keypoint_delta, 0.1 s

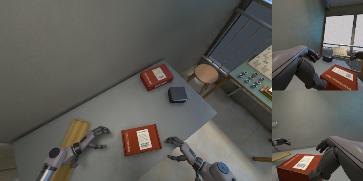R 184 750 8, -80 58 13, -14 -41 90, 70, tips 15 5 124, 24 89 125, 5 89 126, -15 89 121, -37 89 109. L -174 740 60, 83 55 5, -25 46 -85, 70, tips 15 -4 125, 24 -89 126, 5 -90 126, -15 -89 122, -37 -88 110. Base. Head 0 63. Camera 905, 0 89 45, 100 0 0

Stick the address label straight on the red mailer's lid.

R533491513495483465492507482t500500500i500499500m500499500r500499500l500500500 L456494488504485473498511495t500500500i500500500m500500500r500500500l500499500 B500500500
